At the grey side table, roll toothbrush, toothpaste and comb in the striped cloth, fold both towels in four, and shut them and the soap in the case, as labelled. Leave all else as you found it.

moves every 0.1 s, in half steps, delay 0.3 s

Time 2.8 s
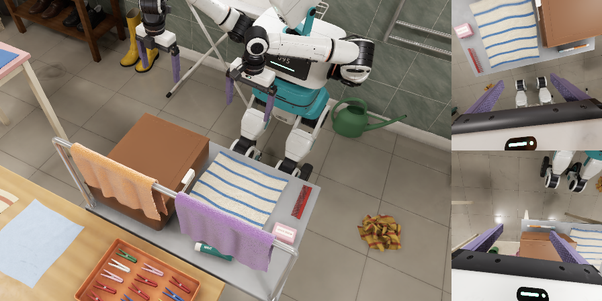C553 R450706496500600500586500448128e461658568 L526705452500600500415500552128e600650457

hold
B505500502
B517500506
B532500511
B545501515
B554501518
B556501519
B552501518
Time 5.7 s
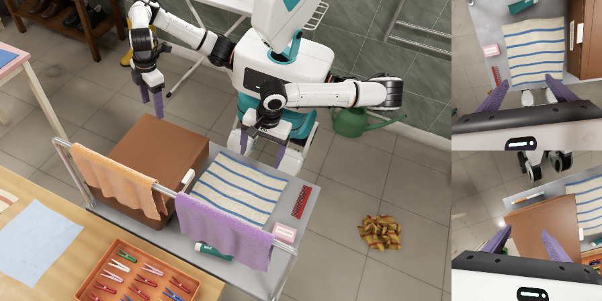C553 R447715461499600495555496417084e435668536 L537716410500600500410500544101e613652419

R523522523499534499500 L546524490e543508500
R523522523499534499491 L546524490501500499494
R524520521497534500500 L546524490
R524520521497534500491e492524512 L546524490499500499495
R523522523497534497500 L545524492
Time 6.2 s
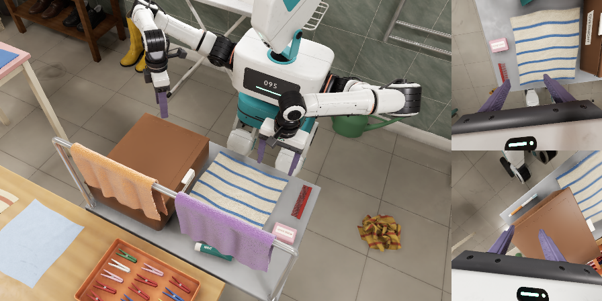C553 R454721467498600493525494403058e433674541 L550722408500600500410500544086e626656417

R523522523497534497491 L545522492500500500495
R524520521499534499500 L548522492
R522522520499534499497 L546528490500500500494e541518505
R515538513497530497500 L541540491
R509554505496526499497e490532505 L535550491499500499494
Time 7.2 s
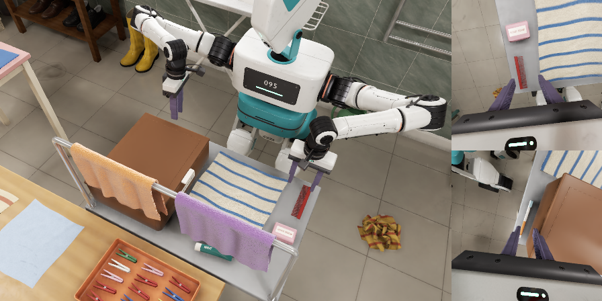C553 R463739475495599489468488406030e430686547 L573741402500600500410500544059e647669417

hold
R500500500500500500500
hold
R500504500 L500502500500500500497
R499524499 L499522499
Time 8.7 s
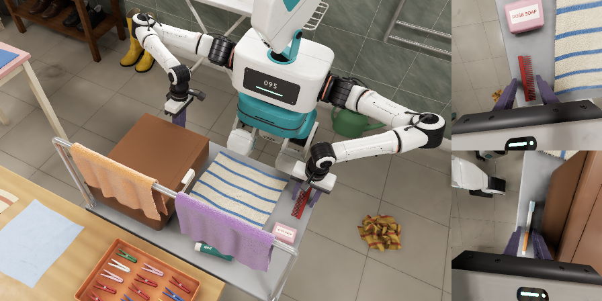C553 R464761474494599487456486411030e428692547 L577762401500600500410500544052e650680413

L500506500
L500506500
L501506501
L501506501
L500506500
L499506499
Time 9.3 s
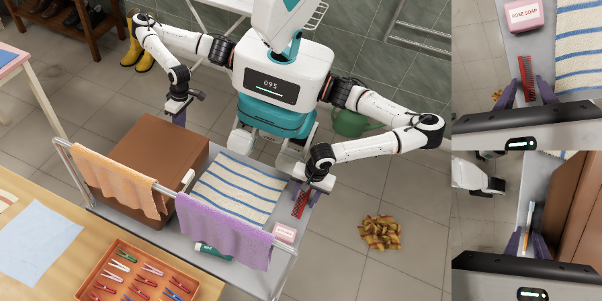C553 R464761474494599487456486411030e428692547 L577763401500600500410500544052e650680413

L499506499
L500500500
hold
hold
hold
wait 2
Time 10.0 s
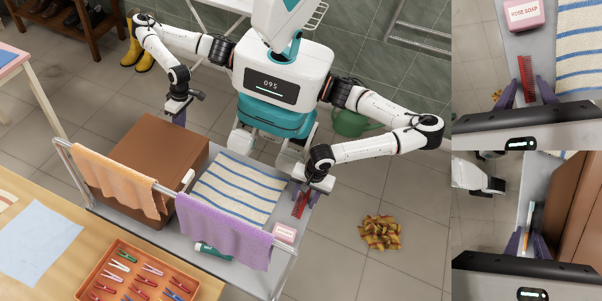C553 R464761474494599487456486411030e428692547 L577764401500600500410500544052e649680413

R500504500504500498500
R499510499508500497496
R499512499511500494500 L500498500
R500510500510500495500
R501506499505500497500
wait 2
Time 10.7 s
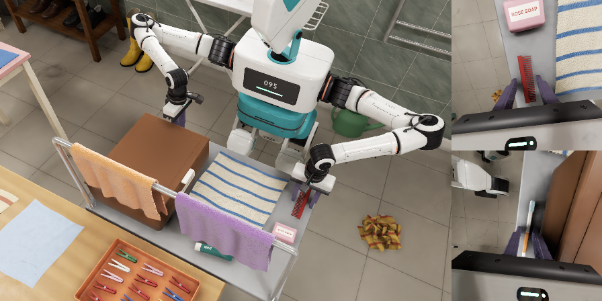C553 R464763474497600495456494410030e428690543 L577764401500600500410500544052e650680413

hold
hold
hold
R500500500500500500497 L500500500500500500497
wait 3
R500500500500500500497 L500500500500500500497
hold
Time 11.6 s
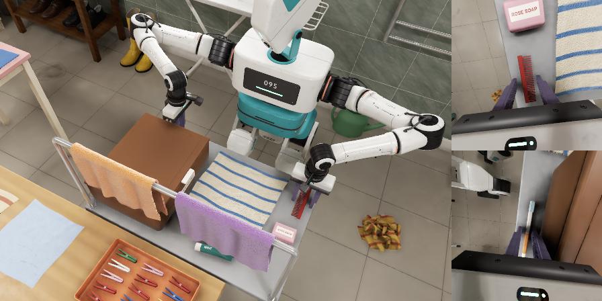C553 R464764474498600495456495410023e428690542 L577764401500600500410500544050e650680413

R500500500500500500497 L500500500500500500497
hold
R500500500500500500497 L500500500500500500497
hold
R500500500500500500497 L500500500500500500497
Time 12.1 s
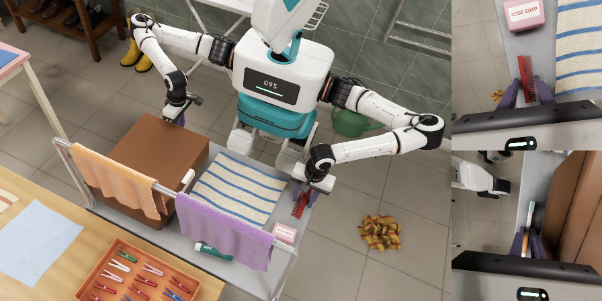C553 R464764474498600495456495410017e428690542 L577764401500600500410500544043e650680413

hold
R500500500500500500497 L500500500500500500497
hold
L500500500500500500497
hold
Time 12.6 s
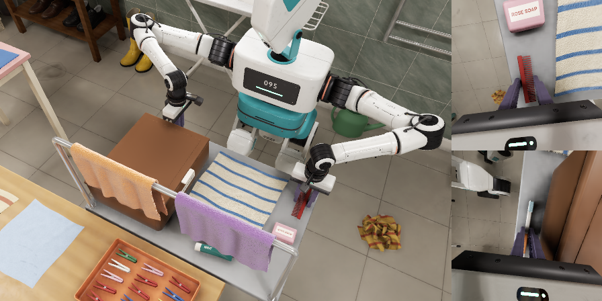C553 R464764474498600495456495410011e428690542 L577764401500600500410500544034e650680413

L500500500500500500497
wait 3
R500486503 L496484502500496500500
R502472504 L492466500500490500500
R502466504 L490458502500488500500
R502468504 L487462502500488500500
R506478500 L478476504500480500500
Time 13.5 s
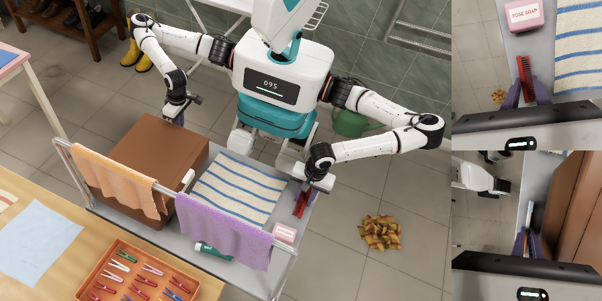C553 R464761474498600495456495410010e428690543 L576760401500600500409500541033e649679413

R508490497 L466492508500470500500
R510494495503500500500 L461500508500466500500
R510496495 L461500508500464500500e460478491
R511496494501500499500 L461500508500464500500e459476492
R512496495 L459498509499466501500
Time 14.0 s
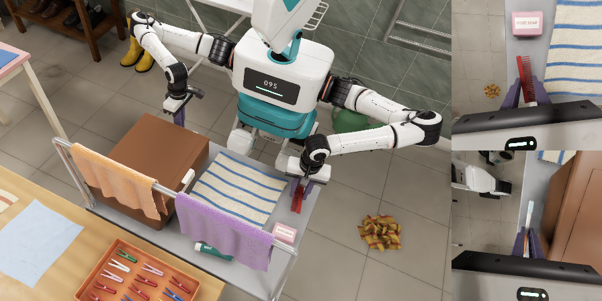C553 R466755474498600496456495410010e428687541 L569755403500600500402500520033e643675411

R511494497 L462500509499466501500
R510494495501500499500 L461500508501466501500
R510494495 L459498509501466501500
R510496495 L459498509500466500500
R510494495 L461498508499466501500
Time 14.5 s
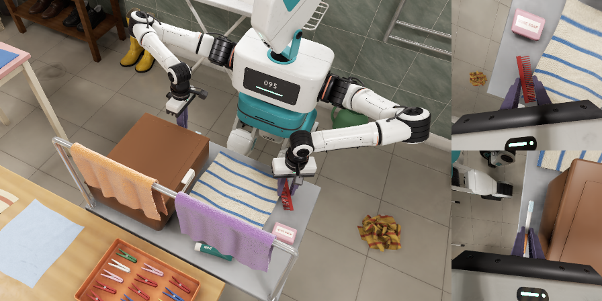C553 R469754473499600497456497410010e428685538 L558755405500600500401500487033e631670409

R511494494501500499500 L461498508499466501500e459484501
R511494494 L461498508500466500500e458482502
R510496495 L461498508501466501500e458486502
R511496497 L462500509501466501500
R511494497503500500500 L462500509499466501500
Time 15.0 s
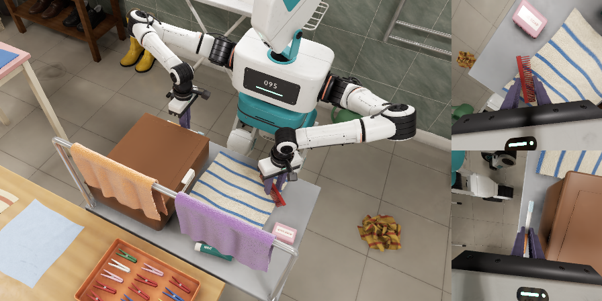C553 R471753471499600498456498410010e429682535 L548754407500600500410500456033e620666409

R510494495 L459500509499466501500
R511496494 L461498508500466500500
R511496494 L461498508500466500500
R510494495501500499500 L461498508500466500500
R510494495 L461500508501466501500
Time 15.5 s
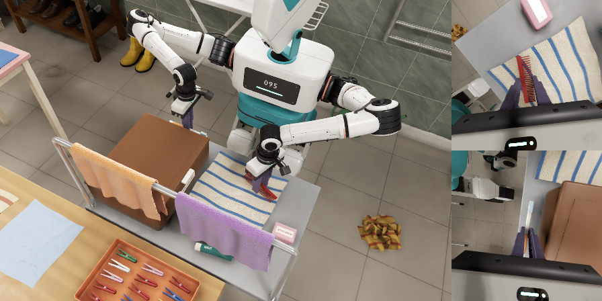C553 R474751470499600499456499410010e429679531 L537754410500600500430500429033e608663410

R510496495 L461504511500468503500
L460522512499476501500
L461538513500486500500e448510507
L475534507500494500500
R500498500 L492520503
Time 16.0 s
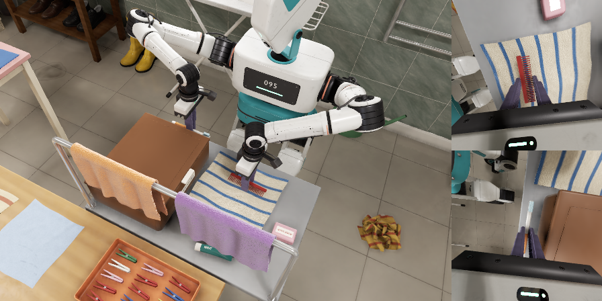C553 R477750469500600500456500410010e430677528 L526756412500600500453500412033e597663412

L500512500
L500512500
L500508500
hold
hold
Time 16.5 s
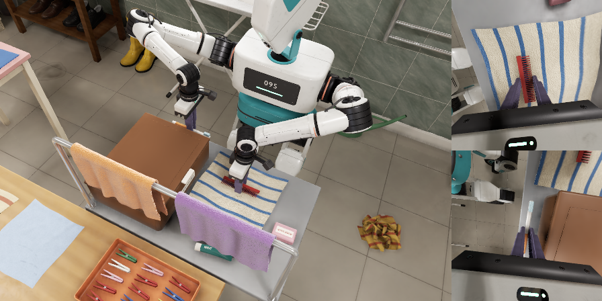C553 R477750469500600500456500410010e430677528 L523762413500600500456500410033e592665412

hold
hold
hold
L500500500500500500512
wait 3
L501484496
L504456490
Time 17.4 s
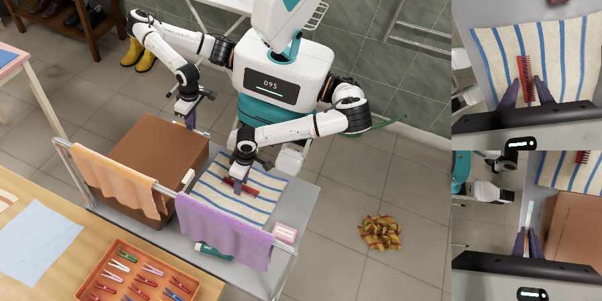C553 R477750469500600500456500410010e430677528 L523762414500600500456500410045e592665412

L504450490
L501472496
hold
hold
hold
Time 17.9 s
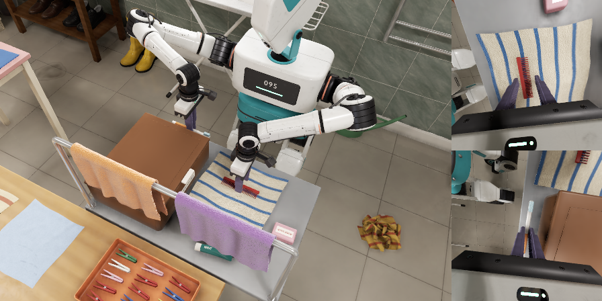C553 R477750469500600500456500410010e430677528 L524754412500600500456500410045e595663413

R531498480 L495496463500496508500
R563496460 L487492427501492520504
R577496450e536452406 L488492411503492524500
R575496452e542458411 L485490414501492525506
R574498453e545466414 L484488416501492525500
R574498451e548474419 L485490417503492524500
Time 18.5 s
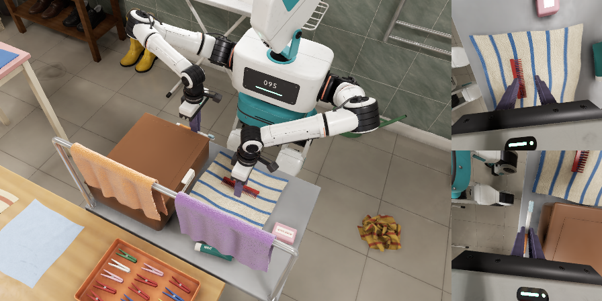C553 R485750463499600500456500410010e435670514 L522753402491600500459497409045e601666409

R565498443e548482425 L481496432501494523500
R555500436e547492429 L475502450500494518500
R549502434e547498432 L474504458501494517500
R549504431e549502436 L475506459501494517500
R549504431e551506441 L475506459500494518500
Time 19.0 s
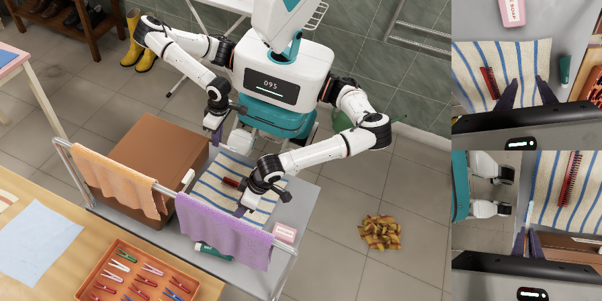C553 R504749449499600500456500410010e448664492 L517751381469595502467491406051e607675404

R549502431e552508445 L472504459500496518500
R548502428e554510446 L472504459502496518500
R546504431499498499500e552514450 L475506462501496517500
R531514447 L486504477499496510500
R515522462 L494500492
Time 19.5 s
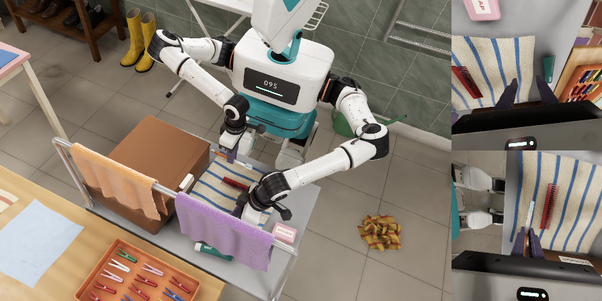C553 R518750430500600500455500411010e463666475 L510753370454589501473487405051e607683402

R508524467
R508524470
R505514480
R501504493
hold
